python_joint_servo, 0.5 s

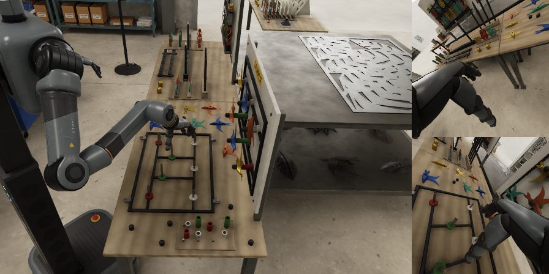R joints -31 35 -2 135 27 -60 9, 393 -317 156, 0 1 -100, 99 16 1, 96, tips 17 -13 122, 29 106 123, 6 107 125, -18 107 121. L joints -28 43 7 125 43 -57 1, 413 404 151, -1 0 -100, -99 16 1, 96, tips 17 13 122, 29 -106 123, 6 -107 125, -18 -107 121. Torso joints 774. Base. Camera -235 -1028 913, 59 52 -62, 69 -73 4
right.servo_j([-0.540, 0.616, -0.036, 2.356, 0.463, -1.050, 0.163])
right.gripper.move(0.096)
right.move_thumb(0.017, -0.013, 0.122)
right.move_index(0.029, 0.106, 0.123)
right.move_middle(0.006, 0.107, 0.125)
right.move_ring(-0.018, 0.107, 0.121)
left.servo_j([-0.489, 0.748, 0.131, 2.179, 0.748, -0.999, 0.017])
left.gripper.move(0.096)
left.move_thumb(0.017, 0.013, 0.122)
left.move_index(0.029, -0.106, 0.123)
left.move_middle(0.006, -0.107, 0.125)
left.move_ring(-0.018, -0.107, 0.121)
torso.move(0.774)
base.move(0.000, 0.000, 0.000)

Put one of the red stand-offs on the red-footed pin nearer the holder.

right.servo_j([-0.550, 0.617, -0.029, 2.363, 0.467, -1.045, 0.159])
left.servo_j([-0.494, 0.746, 0.130, 2.185, 0.743, -0.999, 0.020])
base.move(0.069, 0.000, -0.003)
